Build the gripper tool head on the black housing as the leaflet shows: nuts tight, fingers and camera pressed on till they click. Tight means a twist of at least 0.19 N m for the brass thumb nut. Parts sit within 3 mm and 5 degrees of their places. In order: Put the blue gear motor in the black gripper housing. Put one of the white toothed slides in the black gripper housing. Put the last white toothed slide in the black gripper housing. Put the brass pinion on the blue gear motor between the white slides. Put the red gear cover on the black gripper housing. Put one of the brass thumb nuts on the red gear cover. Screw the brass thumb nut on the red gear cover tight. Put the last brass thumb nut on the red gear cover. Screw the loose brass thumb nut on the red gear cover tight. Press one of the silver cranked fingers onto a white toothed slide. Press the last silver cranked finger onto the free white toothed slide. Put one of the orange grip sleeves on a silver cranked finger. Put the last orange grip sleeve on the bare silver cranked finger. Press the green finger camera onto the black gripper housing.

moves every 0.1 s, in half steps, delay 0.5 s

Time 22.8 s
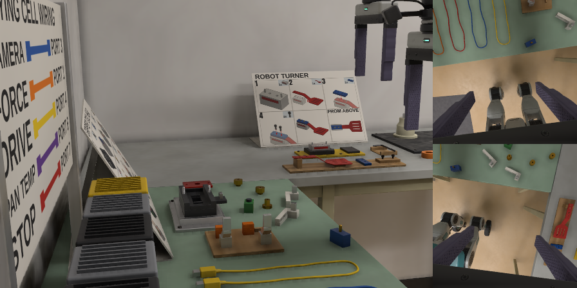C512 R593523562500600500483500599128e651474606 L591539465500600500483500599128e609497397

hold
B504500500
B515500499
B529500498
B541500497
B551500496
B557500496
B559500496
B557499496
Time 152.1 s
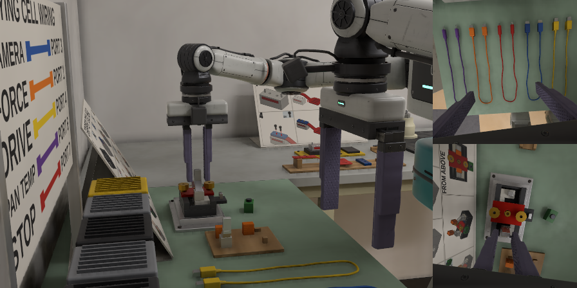C512 R487574524500600500599500516027e545521570 L543557408500600500475500597128e586505348

R541522386
R539528389e483512438
R537534399e487512443
R526540433e492514462
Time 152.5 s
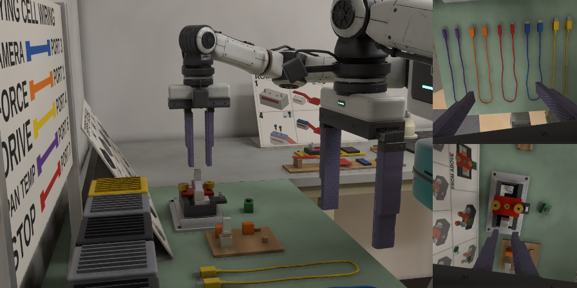C512 R489565518500600500599500516027e543517567 L543557409500600500475500597128e585505348

R512540470e499520485
R502524493
R499508498
hold
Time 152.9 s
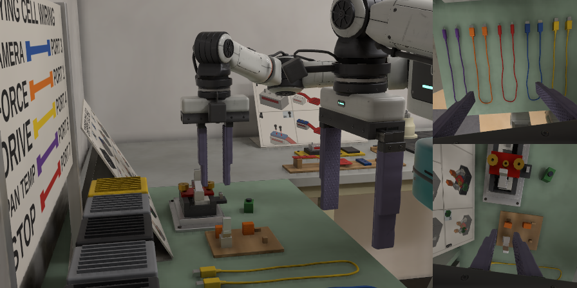C512 R498570493500600500599500516033e539520554 L543557408500600500475500597128e586505348

hold
R501516502
R501534502500498500500
R501548502
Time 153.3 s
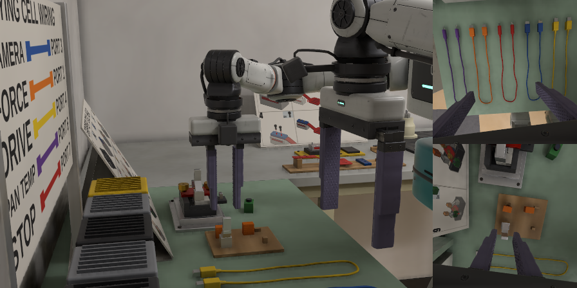C512 R502577484500600500599500516033e538523548 L543557409500600500475500597128e586505348

R500554500500498500500
R500546500
R500530500
R500514500
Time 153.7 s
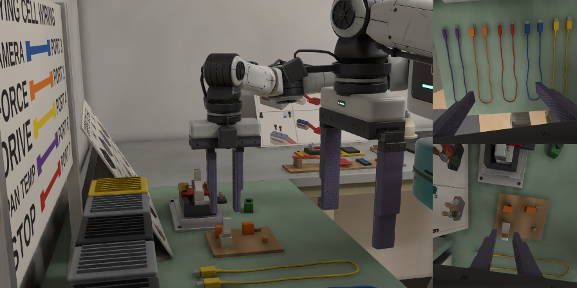C512 R502579484500600500599500516033e538524549 L543557408500600500475500597128e586505348

hold
hold
R500500500500500500474
hold
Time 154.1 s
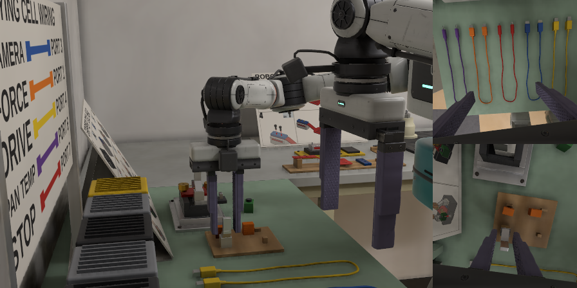C512 R502590484500600500598500517033e539530549 L543557408500600500475500597128e586505348

hold
hold
hold
hold
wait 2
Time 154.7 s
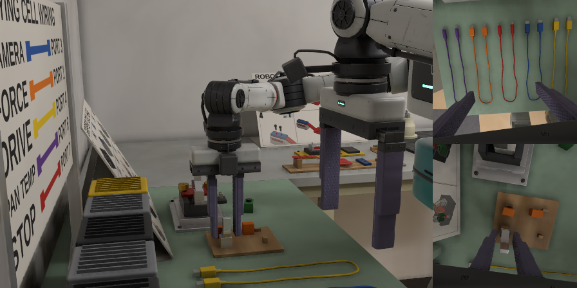C512 R502591484500600500598500517028e539531549 L543557408500600500475500597128e586505348

R500484500
R500464500
R500438500
R499416503e493454498
R498398511e495444504
R493392526e499428513 Le500500500
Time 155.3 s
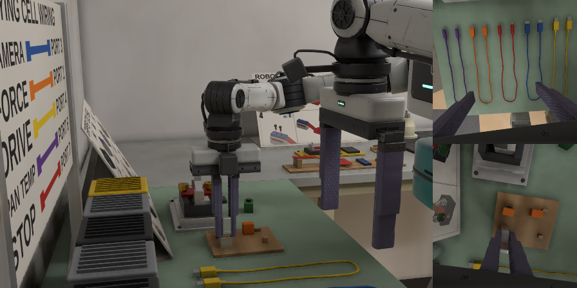C512 R502591484500600500598500517015e539531549 L543557408500600500475500597128e586505348

R483410558e507420536
R474438589e518438559
R467468606
R466490613
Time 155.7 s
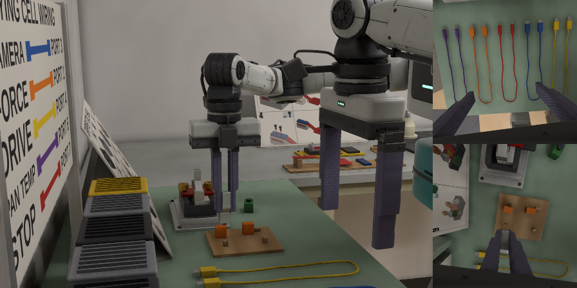C512 R502576485499600500598501518015e538524549 L543557408500600500475500597128e586505348

R466500615
R465502618
R465506618
R468516613e522502541
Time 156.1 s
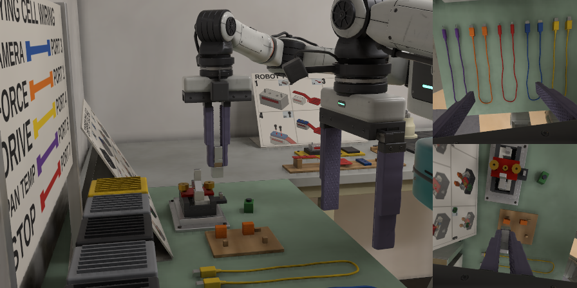C512 R497558499499600500598501518015e540509557 L543557408500600500475500597128e586505348

R471542594e519512533
R478564572e517526528
R488564541e508526516
R495548515500502500500
